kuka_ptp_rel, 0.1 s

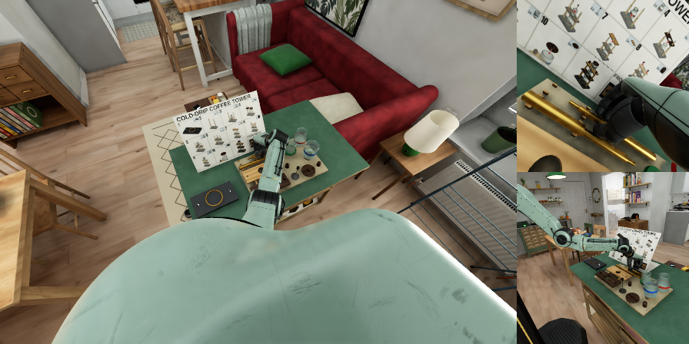R joints 48 31 53 26 -57 -48, 586 -433 27, -1 0 -100, 99 -17 -1, 19, tips 20 37 149, 31 75 150, 8 75 150, -13 48 79. Torso joints 793. Camera 83 -40 906, 40 -30 -86, -60 -80 0

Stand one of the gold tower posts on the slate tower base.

PTP_REL {A1 0.14, A2 -0.29, A3 0.49, A4 0.02, A5 -0.24, A6 -0.05}
GRIP(13.5)
SET_thumb({thumb_x 0.1, thumb_y 3.0, thumb_z 0.0})
SET_index({index_x 0.0, index_y -2.6, index_z 0.0})
SET_middle({middle_x -0.6, middle_y -2.9, middle_z -0.2})
